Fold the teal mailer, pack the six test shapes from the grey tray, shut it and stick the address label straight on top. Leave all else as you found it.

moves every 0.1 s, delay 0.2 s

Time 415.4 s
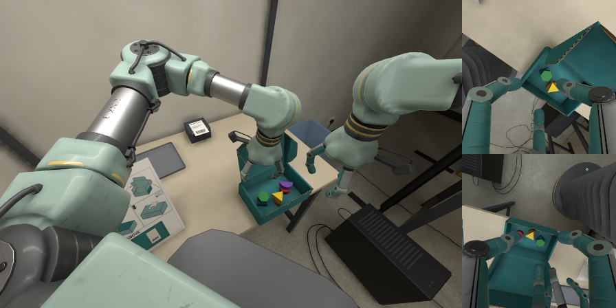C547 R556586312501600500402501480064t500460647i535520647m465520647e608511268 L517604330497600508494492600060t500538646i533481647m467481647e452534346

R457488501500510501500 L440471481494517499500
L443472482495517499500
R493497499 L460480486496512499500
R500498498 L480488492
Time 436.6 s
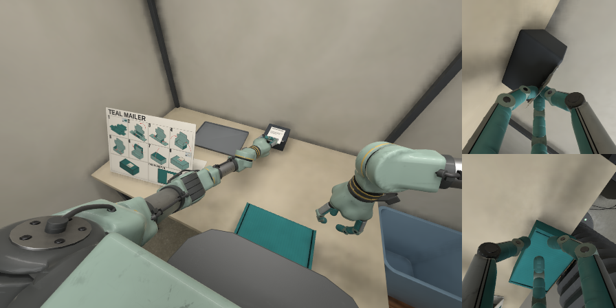C547 R572620299500600500450500414030t500477647i520512647m480512647e625537260 L553647412566523572441457568001t500509647i508495648m493497647e467613321

Lt500484490i478513483m521511485
hold
hold
L498486496
L496474493
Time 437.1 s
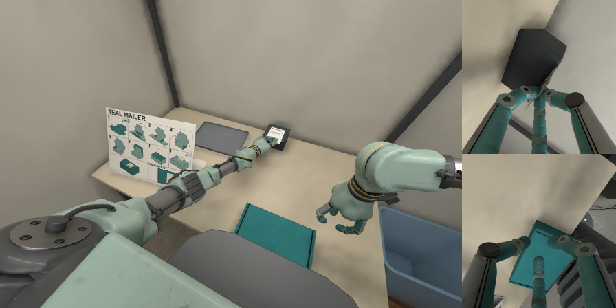C547 R572620299500600500450500414030t500477647i520512647m480512647e625537260 L553647412566523572441457568000t500508646i507496647m494498646e467613321

L494463490
L492460486t500487492i482510487m517508488
L492460485t500490494i485509490m514507491
L493463486
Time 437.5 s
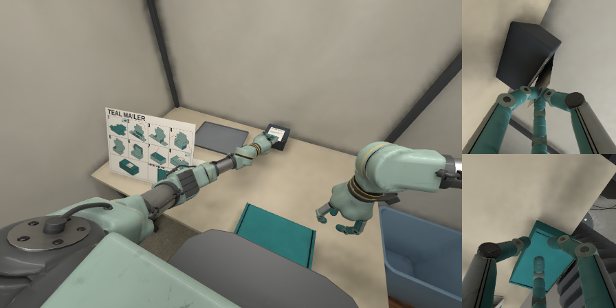C547 R572620299500600500450500414030t500477647i520512647m480512647e625537259 L552640410565523572441457568000t500507646i506496647m495498646e458610325

L495474489
hold
L499494497
hold
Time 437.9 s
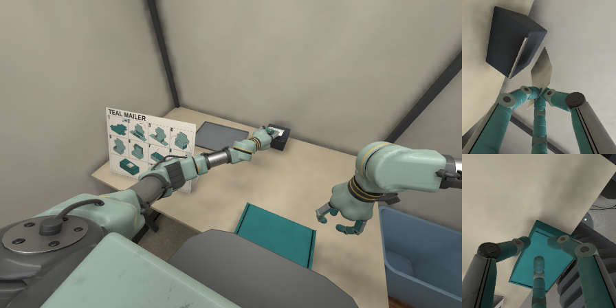C547 R572620299500600500450500414030t500477647i520512647m480512647e625537260 L551629406565524572441457568000t500508646i507497647m495499646e451606329

hold
hold
hold
hold
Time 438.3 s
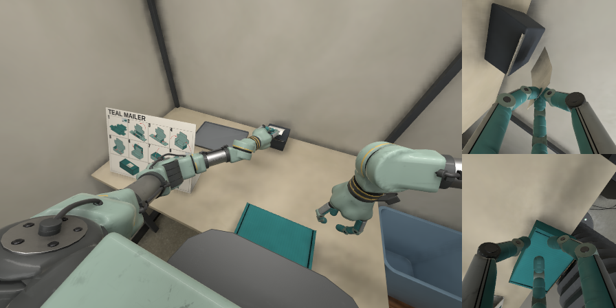C547 R572620299500600500450500414030t500477647i520512647m480512647e625537260 L550629406566524572441457568000t500508646i507497647m495499646e451605329

L499498500
hold
hold
L500498499
hold
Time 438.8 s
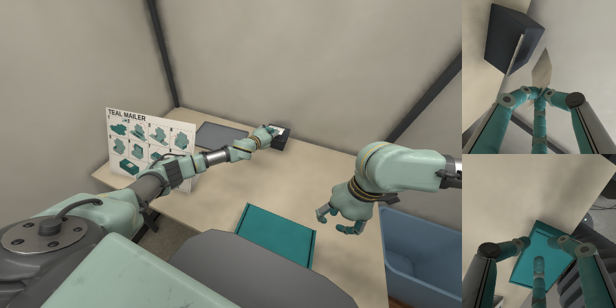C547 R572620299500600500450500414030t500477647i520512647m480512647e625537260 L550628406566524572441457568000t500508646i507497647m495499646e451605329

hold
B497501500
B489502500
B478505500
B465508500
B454511501
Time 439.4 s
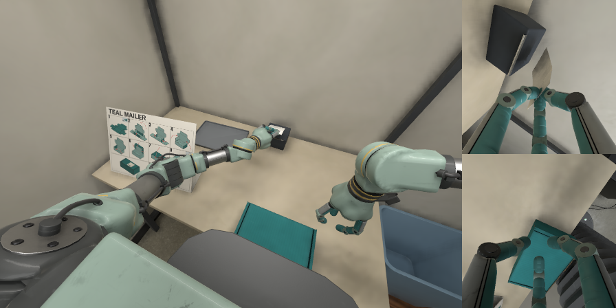C547 R571620298500600500450499414030t500477647i520512647m480512647e623536257 L550629405566524572441457568000t500508646i507497647m495499646e449605327

B445512501
B439514501
B435515500
B433516501
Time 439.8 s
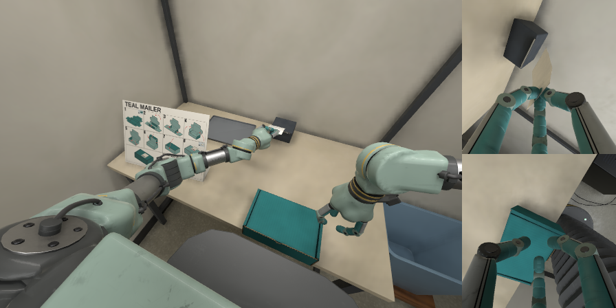C547 R572619299500600500450500414030t500477647i520512647m480512647e625536259 L550628405566523572441457568000t500508646i507497647m495499646e450605329

B434515501
B438514501
B443513500
L501499500 B451511500
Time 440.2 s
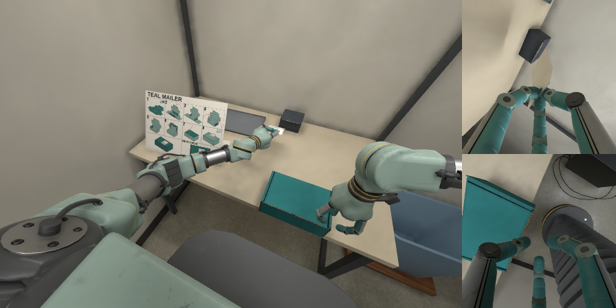C547 R572619300500600500450500414030t500477647i520512647m480512647e626537260 L551628406566523572441457568000t500508646i507497647m495499646e451605329

B461509500
B473506501
B484504501
hold
